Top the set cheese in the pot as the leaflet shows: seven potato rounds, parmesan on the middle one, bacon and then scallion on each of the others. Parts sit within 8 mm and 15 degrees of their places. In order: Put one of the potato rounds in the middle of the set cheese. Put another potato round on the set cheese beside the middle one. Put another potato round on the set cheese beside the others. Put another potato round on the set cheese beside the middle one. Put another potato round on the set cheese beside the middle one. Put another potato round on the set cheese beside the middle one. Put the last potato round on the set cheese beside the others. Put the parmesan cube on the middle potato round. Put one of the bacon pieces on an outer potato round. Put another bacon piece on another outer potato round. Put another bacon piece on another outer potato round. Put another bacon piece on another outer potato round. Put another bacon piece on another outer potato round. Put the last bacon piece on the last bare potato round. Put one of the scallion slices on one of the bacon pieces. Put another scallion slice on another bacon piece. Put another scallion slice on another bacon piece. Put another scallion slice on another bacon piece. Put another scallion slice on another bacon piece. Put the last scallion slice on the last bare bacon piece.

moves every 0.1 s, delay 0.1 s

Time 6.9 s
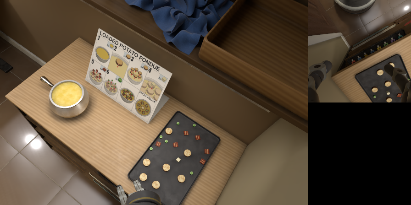C560 R504729268499600501466498594114t500427676i530621660m500564678r470621660e422631223

R507523554502514499500t500508500m500488500
R507522550502514499500t500509500m500488498
R505519543502514499500t500510499m500488492
R504514532502513499500t500510500m500488487
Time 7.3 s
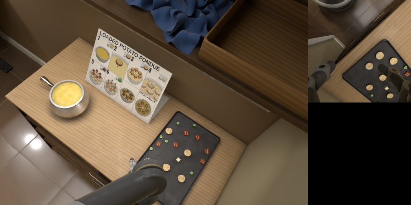C560 R508740292499600503488497599091t500435676i530621660m500550678r470621660e432640236

R503509522502510499500t500510500m500489485
R502504512502505500500t500509500m500496493
R502501504501502500500t500509498m500497495
R501500500t500511491
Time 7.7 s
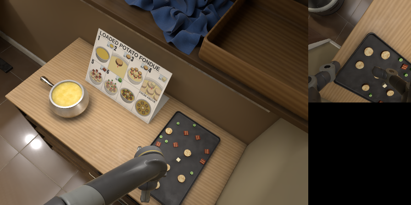C560 R509744302500600505503495600066t500446676i530621660m500535662r470621660e435645242

Rt500512487
Rt500512484
Rt500509496i500503498m500494498r500503498 B502500500
Rt500497504i500504497m500500499r500504497 B510500500
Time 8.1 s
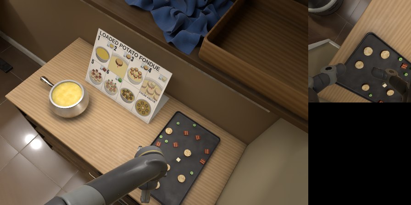C560 R509744303500600505503495600050t500461664i530621660m500534660r470621660e435645242

Rt500498501m500501500 B522500500
Rt500501496m500499500 B535500500
Rt500507497i500497502m500490497r500497502 B546500500
Rt500500498i500501499m500501500r500501499 B554500499
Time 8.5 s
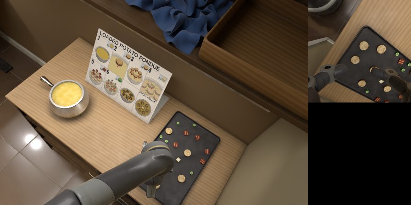C560 R516744308500600506503494600047t500463662i530624658m500532660r470624658e442645247

Rt500500497i500503497m500504501r500503497 B559500499
Ri500505496r500505496 B561500499
Ri500504496r500504496 B560500500
B556500500
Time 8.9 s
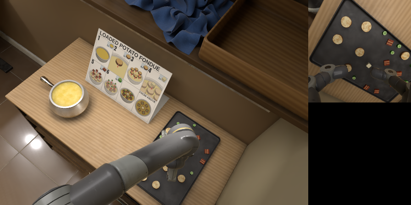C560 R537744324500600505503495600045t500465658i530622659m500532660r470622659e462645263

Ri500501499r500501499 B550500500
B541500500
B530500500
B516500500
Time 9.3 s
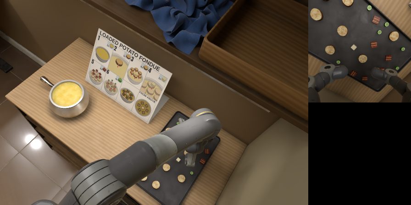C560 R553745336500600505503495600045t500465658i530625657m500533660r470625657e479645277

hold
hold
hold
hold
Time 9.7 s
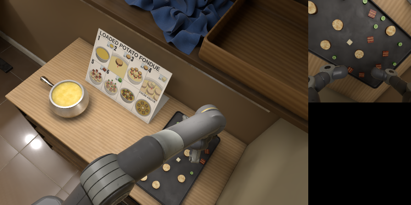C560 R557744340500600505503495600045t500465658i530625657m500533660r470625657e483645279

hold
hold
R501507500
R501516501
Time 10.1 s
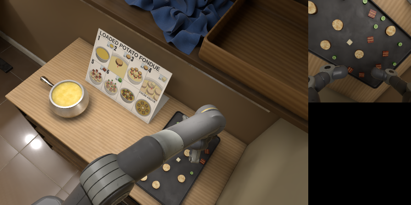C560 R557744340500600505503495600045t500465658i530625657m500533660r470625657e483645279

R502526502
R503532503
R502534502
R501531501
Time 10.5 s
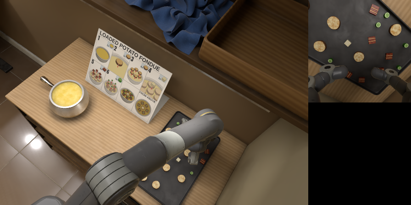C560 R558753341500600505504495600045t500465658i530625657m500533660r470625657e486648282

R500523501
R500515501
R500507500
hold
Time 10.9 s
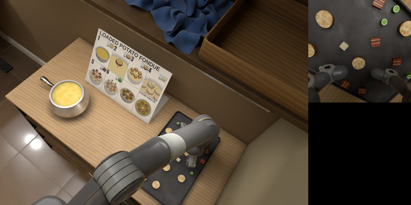C560 R559766341500600505504495600045t500465658i530625657m500533660r470625657e489652284

hold
R500500500
R500502500
R500505499
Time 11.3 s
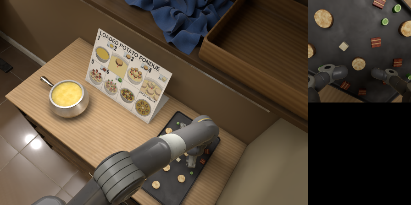C560 R559766341500600505503495600045t500465658i530625657m500533660r470625657e489652284

R500506499
R501505500
R500505500
R500505500
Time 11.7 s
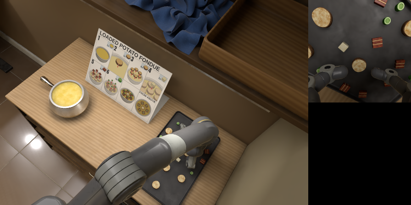C560 R559769341500600505503495600045t500465658i530625657m500533660r470625657e490653284

R500505500
R500505500
R500505500
R500505500
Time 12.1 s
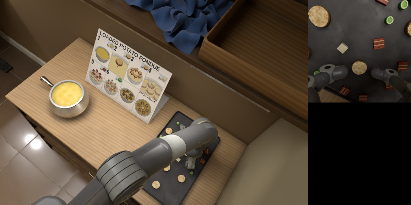C560 R559771341500600505503495600045t500465658i530625657m500533660r470625657e490654285

R500505500
R500505500
R500505500
R500505500
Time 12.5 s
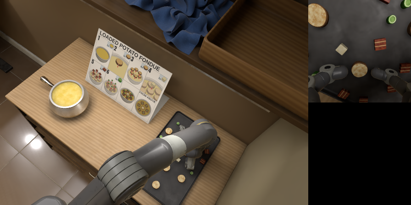C560 R559773341500600505503495600045t500465658i530625657m500533660r470625657e491655285

R500505500
R500505500
R500500500
hold
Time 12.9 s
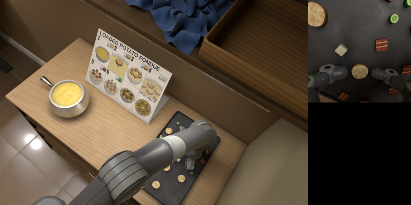C560 R559775341500600505504495600045t500465657i530625657m500533660r470625657e491656286

Rt500499501
hold
R500500500
Rt500499501
R500498500t500503501m500496500
R500496500
R500495500t500503500
